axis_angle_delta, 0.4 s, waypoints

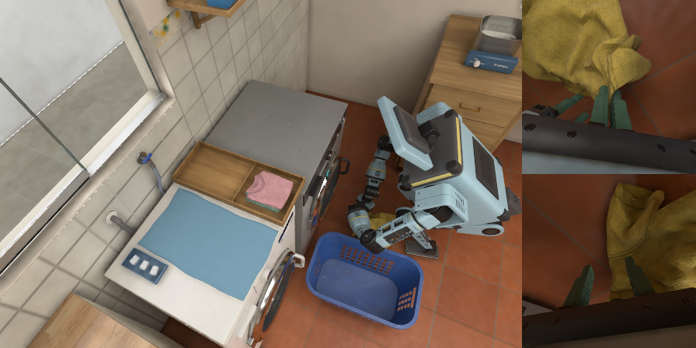R 402 -43 69, 12 23 -97, -81 58 3, 47. L 413 86 150, -23 -14 -96, 84 48 -27, 5. Base. Camera 584 1070 2023, 24 -53 -82, -95 -28 -10

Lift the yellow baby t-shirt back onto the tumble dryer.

right position: 0.7 2.0 -5.1
left position: 0.0 0.0 0.0; gripper: 0.7
base: 0.0 0.0 0.0
